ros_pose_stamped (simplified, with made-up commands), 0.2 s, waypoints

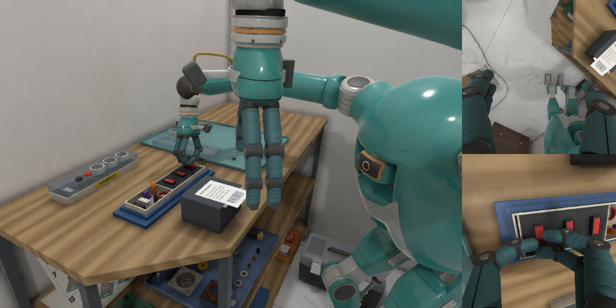R 609 -224 45, 2 27 -96, 60 77 23, 0, tips 0 -10 131, 12 13 132, -12 2 127. L 522 263 288, 0 0 -100, 0 -100 0, 126, tips 0 75 145, 12 -74 147, -12 -74 147. Base. Camera 597 598 462, -13 -90 -42, -99 13 3
right_pose: {position: {x: 0.6088, y: -0.2241, z: 0.0446}, orientation: {x: -0.315, y: -0.939, z: -0.133, w: 0.032}}
right_gripper: {position: 0.0000}
right_thumb: {thumb_x: 0.0000, thumb_y: -0.0096, thumb_z: 0.1306}
right_index: {index_x: 0.0115, index_y: 0.0128, index_z: 0.1321}
right_middle: {middle_x: -0.0115, middle_y: 0.0021, middle_z: 0.1268}
left_pose: {position: {x: 0.5222, y: 0.2631, z: 0.2883}, orientation: {x: 1.000, y: 0.001, z: 0.000, w: 0.000}}
left_gripper: {position: 0.1261}
left_thumb: {thumb_x: 0.0000, thumb_y: 0.0751, thumb_z: 0.1454}
left_index: {index_x: 0.0115, index_y: -0.0741, index_z: 0.1465}
left_middle: {middle_x: -0.0115, middle_y: -0.0741, middle_z: 0.1465}
base: {forward: 0.0000, left: 0.0000, turn_left: 0.000}

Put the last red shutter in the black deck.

right_pose: {position: {x: 0.6086, y: -0.2248, z: 0.0424}, orientation: {x: -0.316, y: -0.943, z: -0.102, w: 0.029}}
right_thumb: {thumb_x: 0.0000, thumb_y: -0.0019, thumb_z: 0.1255}
right_index: {index_x: 0.0115, index_y: -0.0015, index_z: 0.1233}
right_middle: {middle_x: -0.0115, middle_y: 0.0016, middle_z: 0.1264}
base: {forward: -0.0004, left: 0.0001, turn_left: 0.000}
